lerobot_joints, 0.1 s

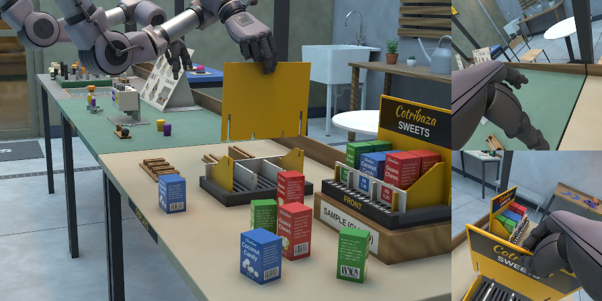R joints 25 4 89 -42 -103 96, 527 -426 317, 28 -15 -95, -27 -96 7, 0, tips 15 41 123, 21 55 124, 5 55 124, -12 43 56, -28 40 51. L joints 32 -13 74 147 64 -139, 687 99 252, 23 -4 -97, -83 -54 -17, 96, tips 15 12 123, 26 -105 124, 5 -106 125, -16 -106 122, -40 -102 103. Torso joints 652. Base. Camera -436 -1341 460, 65 72 -25, 74 -67 1
{"right_j1.pos": 24.5, "right_j2.pos": 4.0, "right_j3.pos": 88.7, "right_j4.pos": -41.7, "right_j5.pos": -103.2, "right_j6.pos": 96.0, "right_grip.pos": 0, "right_thumb_x.pos": 15.3, "right_thumb_y.pos": 40.8, "right_thumb_z.pos": 122.5, "right_index_x.pos": 21.2, "right_index_y.pos": 55.5, "right_index_z.pos": 124.5, "right_middle_x.pos": 5.0, "right_middle_y.pos": 54.7, "right_middle_z.pos": 124.4, "right_ring_x.pos": -11.8, "right_ring_y.pos": 43.2, "right_ring_z.pos": 55.8, "right_little_x.pos": -27.8, "right_little_y.pos": 40.4, "right_little_z.pos": 50.6, "left_j1.pos": 31.6, "left_j2.pos": -12.8, "left_j3.pos": 74.4, "left_j4.pos": 147.0, "left_j5.pos": 63.6, "left_j6.pos": -138.9, "left_grip.pos": 100, "left_thumb_x.pos": 15.0, "left_thumb_y.pos": 12.0, "left_thumb_z.pos": 123.1, "left_index_x.pos": 25.9, "left_index_y.pos": -105.4, "left_index_z.pos": 124.4, "left_middle_x.pos": 5.0, "left_middle_y.pos": -106.2, "left_middle_z.pos": 125.3, "left_ring_x.pos": -16.1, "left_ring_y.pos": -106.4, "left_ring_z.pos": 121.7, "left_little_x.pos": -39.7, "left_little_y.pos": -102.0, "left_little_z.pos": 103.2, "t1.pos": 652.4, "forward.pos": 0.0, "left.pos": 0.0, "turn_left.pos": 0.0}

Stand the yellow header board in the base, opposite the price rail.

{"right_j1.pos": 24.6, "right_j2.pos": 4.0, "right_j3.pos": 88.7, "right_j4.pos": -41.7, "right_j5.pos": -103.2, "right_j6.pos": 95.9, "right_grip.pos": 0, "right_thumb_x.pos": 18.4, "right_thumb_y.pos": 61.7, "right_thumb_z.pos": 112.8, "right_index_x.pos": 20.2, "right_index_y.pos": 42.8, "right_index_z.pos": 118.8, "right_middle_x.pos": 5.0, "right_middle_y.pos": 44.1, "right_middle_z.pos": 118.8, "right_ring_x.pos": -11.7, "right_ring_y.pos": 43.2, "right_ring_z.pos": 55.8, "right_little_x.pos": -27.5, "right_little_y.pos": 40.0, "right_little_z.pos": 51.0, "left_j1.pos": 31.6, "left_j2.pos": -12.8, "left_j3.pos": 74.4, "left_j4.pos": 147.0, "left_j5.pos": 63.6, "left_j6.pos": -138.9, "left_grip.pos": 100, "left_thumb_x.pos": 15.0, "left_thumb_y.pos": 11.9, "left_thumb_z.pos": 123.1, "left_index_x.pos": 25.9, "left_index_y.pos": -105.4, "left_index_z.pos": 124.4, "left_middle_x.pos": 5.0, "left_middle_y.pos": -106.2, "left_middle_z.pos": 125.3, "left_ring_x.pos": -16.1, "left_ring_y.pos": -106.4, "left_ring_z.pos": 121.6, "left_little_x.pos": -39.7, "left_little_y.pos": -102.0, "left_little_z.pos": 103.2, "t1.pos": 652.5, "forward.pos": -0.1, "left.pos": -0.2, "turn_left.pos": 0.0}
